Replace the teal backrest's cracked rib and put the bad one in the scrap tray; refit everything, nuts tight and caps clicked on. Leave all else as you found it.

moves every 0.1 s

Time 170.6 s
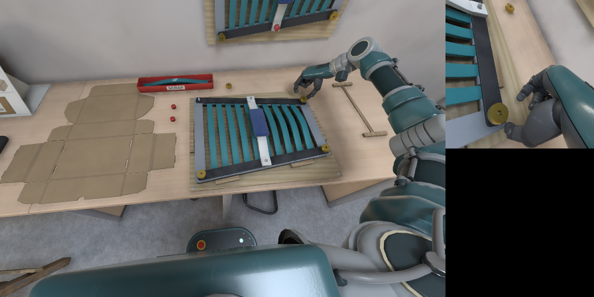C560 R580621385500600500422500563023t514520624i515573625m506544574r490540566l479539560e603570291 E494560

R483497456t501500500
R510498455t510504501
R532498485t511508500e509495488
R541501522t503502500e487501520
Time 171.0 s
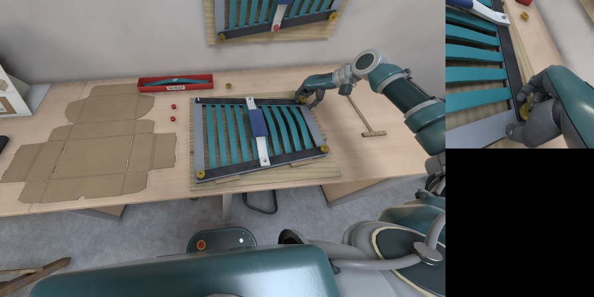C560 R582621373501600501422500563023t514521624i516574626m506544574r490540566l479539560e612568280 E494560

R517501543t501500500
R491501543i498492499
R464499512i499496499
R458497478i499499500
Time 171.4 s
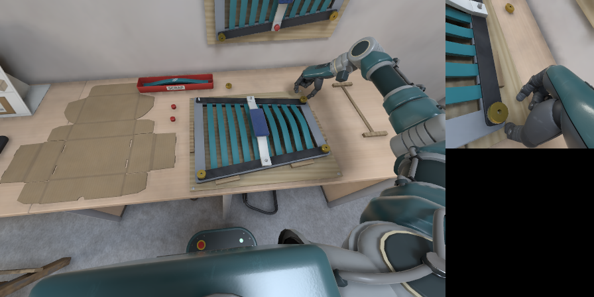C560 R581621385499600500422500563023t515521624i516573625m506544574r490540566l479539560e603570291 E494560

R481498457i499500500
R508499454t510503501
R529498481t513509500
R541500519t503502500
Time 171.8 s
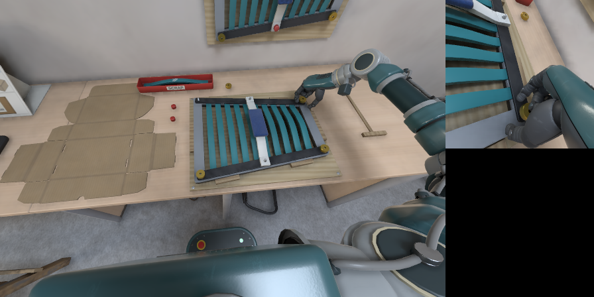C560 R582621373501600501422500563023t515521624i515573625m506544574r490540566l479539560e612568280 E494560

R520501541
R494501544t499499500i498493499e469504543
R465500516i500496500e487500518
R458497481i500499500
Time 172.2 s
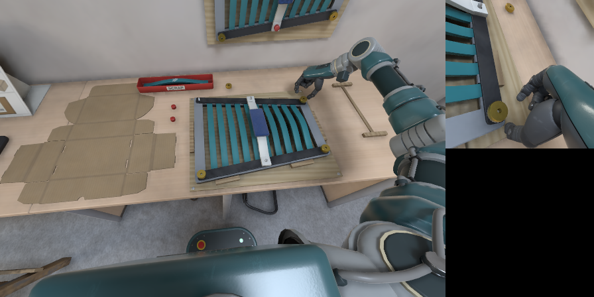C560 R581622385499600500422500563023t515521624i515573625m506544574r490540566l479539560e602570291 E494560

R478497458
R505498454t510503501
R527498478t513509501
R541500515t503503500
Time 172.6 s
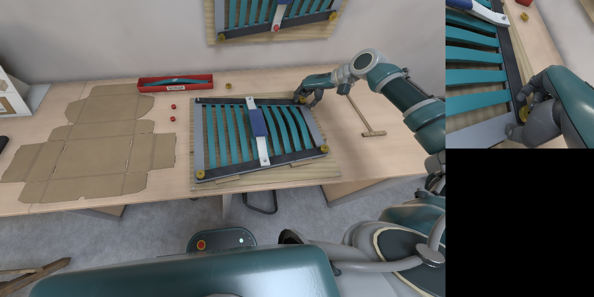C560 R581621373501600501422500563023t515520624i515573625m506544574r490540566l479539560e612568280 E494560

R523502539
R497501544t499499500
R468500519
R458497484e509498489
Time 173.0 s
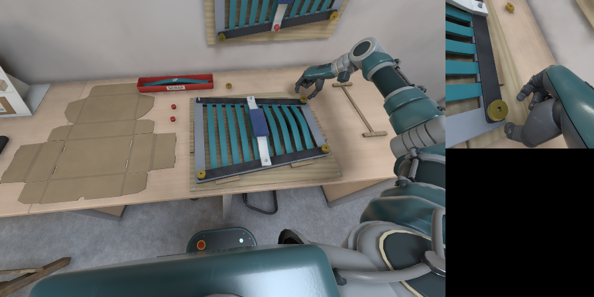C560 R582621385499600500422500563023t515521624i515573625m506544574r490540566l479539560e602571291 E494560

R474498467
R502499478t509503500
R516498496t513510501
R515500504t505505500
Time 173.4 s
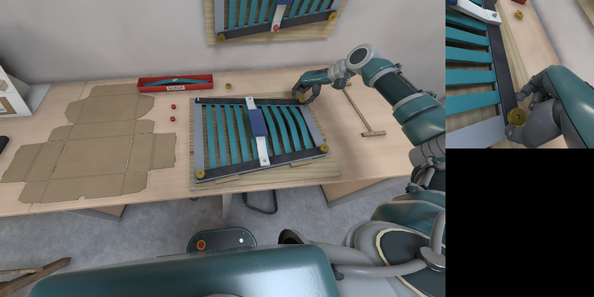C560 R580621379500600501422500563024t515520624i515573625m506544574r490540566l479539560e608569286 E494560

R505501501t501501500
hold
Rt499499500
hold
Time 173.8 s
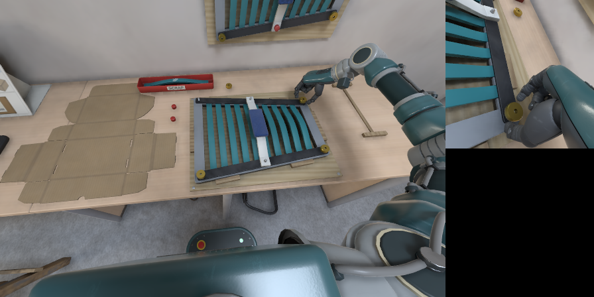C560 R582621379500600500422500563023t516521624i515573625m506544574r490540566l479539560e608569285 E494560

R499499497
R500499482
R503499469
R516499488
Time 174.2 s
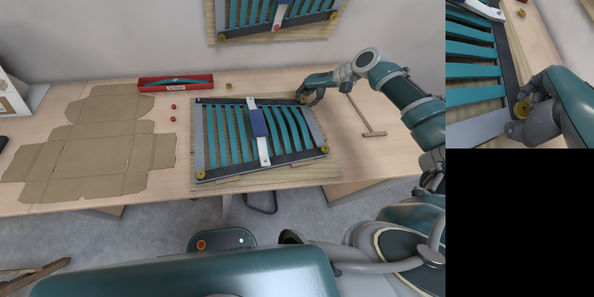C560 R582621372500600500422500563024t515521624i515575626m506544574r490540566l479539560e612568279 E494560

R526499522
R509500543500500500500
R486500540i498489499
R461499506i499495499e494500508
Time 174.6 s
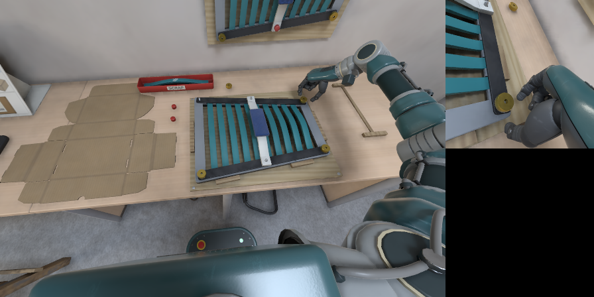C560 R584622384499600500422500562023t515521624i515573625m506544574r490540566l479539560e603571290 E494560

R460496471i500499500
R487498453i499501500
R514498459t511507500
R537499494t505505500
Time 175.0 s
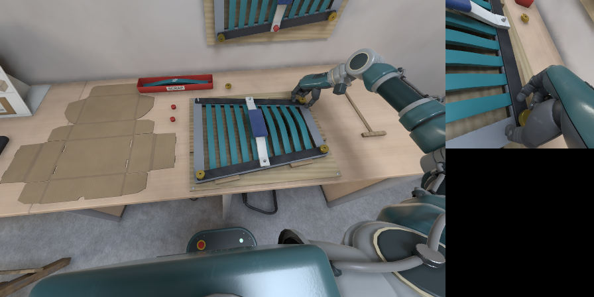C560 R579621372501600500422500563024t514520624i515573625m506544574r490540566l479539560e612568280 E494560

R538501528t501501500
R510501544
R488501541i496493499
R462500506i499495500e495501507
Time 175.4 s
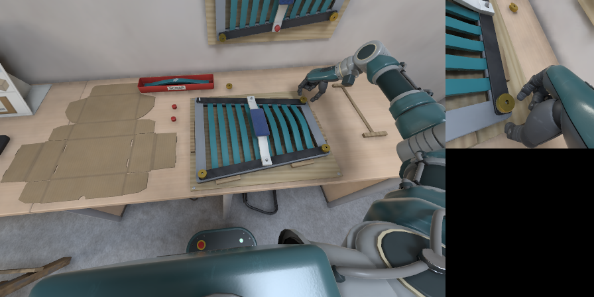C560 R584622384499600500422500562023t515521624i515574625m506544574r490540566l479539560e603571290 E494560

R460496472i500499500e518495477
R486497453
R514498459t511507501
R537500494t504504500
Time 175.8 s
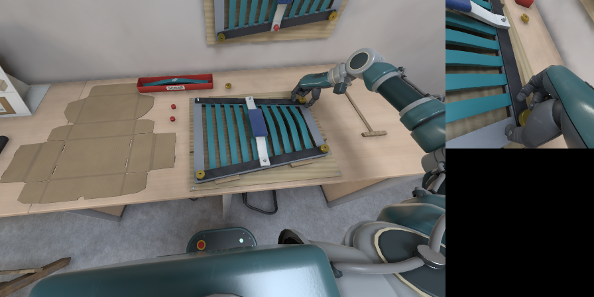C560 R579621372501600500422500563024t515520625i515573625m506544574r490540566l479539560e612567280 E494560

R538501528t501501500
R511501544
R488500541i496493499
R462500506i499495500
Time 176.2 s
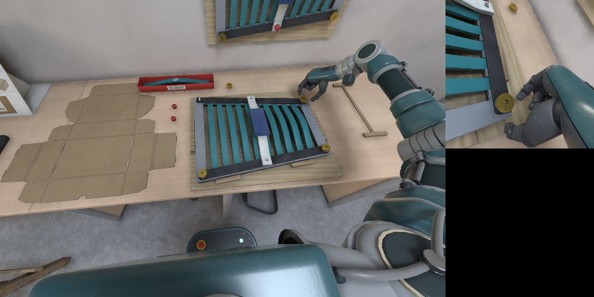C560 R587621383499600500422500562024t516521625i515575626m506544574r490540566l479539560e604570291 E494560

R460497471e518495476
R486497453t503502500i499500500
R514498458t511507500
R537500494
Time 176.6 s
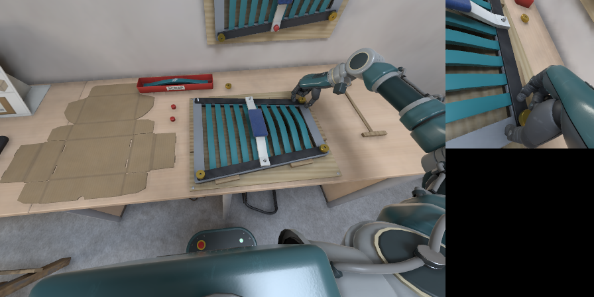C560 R579621372501600500422500562024t515520624i515573626m506544574r490540566l479539560e612567280 E494560

R538501528t500501500
R510501544
R488500541i496494499
R463500506i499495499
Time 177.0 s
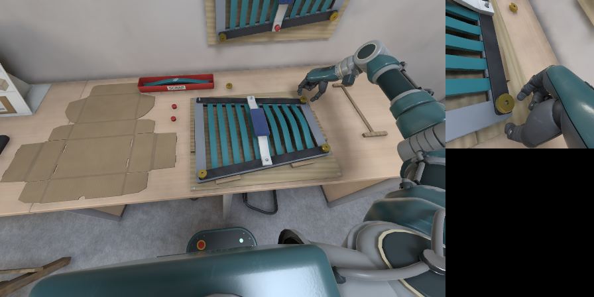C560 R584622384499600500422500562024t515521624i515574625m506544574r490540566l479539560e603570290 E494560

R460496471i500499500
R487497453e528491462
R514498458t511507500e524488465
R537500494t505505500
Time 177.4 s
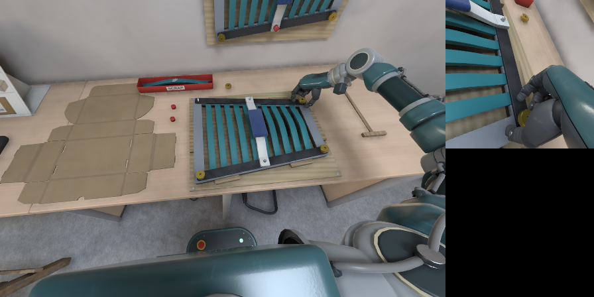C560 R579621372501600500422500563024t514520624i515574625m506544574r490540566l479539560e612568279 E494560

R538501528t502501500
R511501544
R488499542t499499500i495494499
R462500506
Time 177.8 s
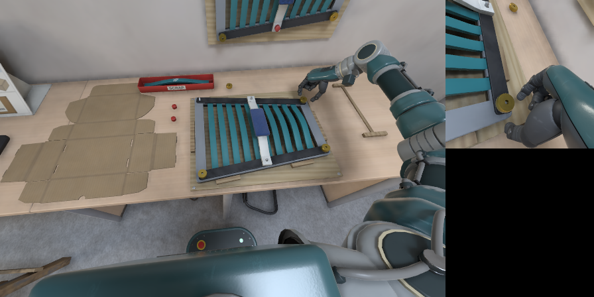C560 R585622384499600500422500562023t515521624i515574626m506544574r490540566l479539560e603570291 E494560

R460497471i500499500
R487497453t503502500e529490460
R514498457t515505501
R536499493
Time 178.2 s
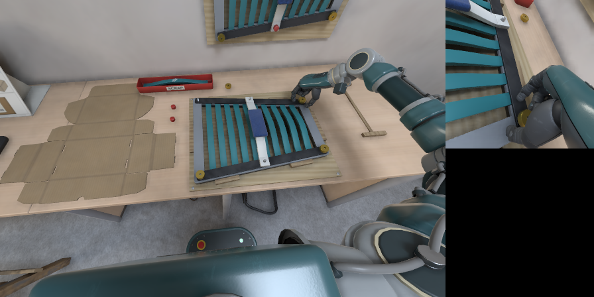C560 R577621373500600500422500562025t512518624i515573626m506544574r490540566l479539560e612567279 E494560

R538501528t502501500
R510501544
R489501544
R466503510i497495499
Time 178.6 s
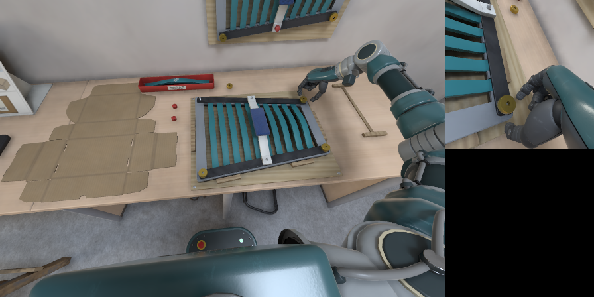C560 R587621383499600500421499562024t516521624i516575626m506544574r490540566l479539560e604570292 E494560

R461498473t499500500
R486495452
R513497456t511505501e525487463
R536498492t509505500
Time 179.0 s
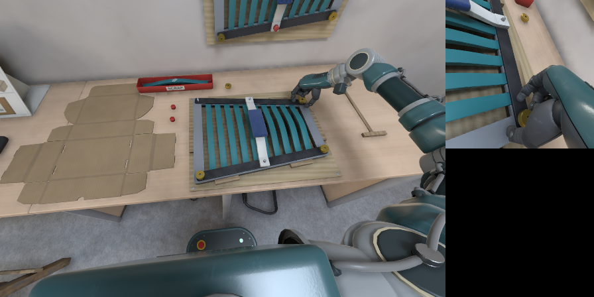C560 R579621372500600501422500562024t513520624i515573625m506544574r490540566l479539560e612568279 E494560

R538501528t503501500
R511501545
R489500544i495500500
R464502507i497495499
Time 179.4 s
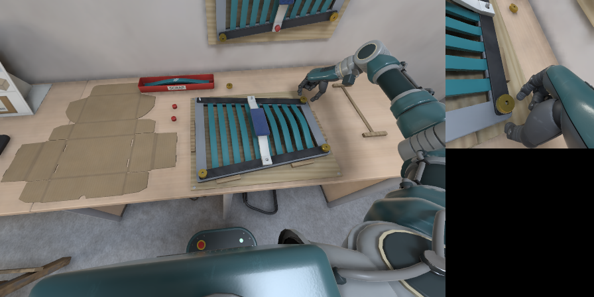C560 R585622384499600500422500562023t516521624i516574626m506544574r490540566l479539560e604570291 E494560

R460497473i499499500
R486496468
R510497484t511504501
R518498500t511508500
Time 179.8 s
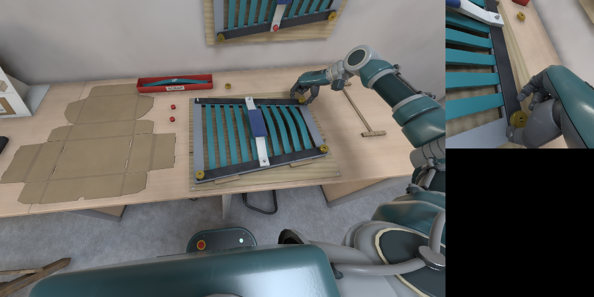C560 R578621377500600501422500562025t513519624i515573626m506544574r490540566l479539560e608569285 E494560

Rt503502500
Rt501500500
hold
hold
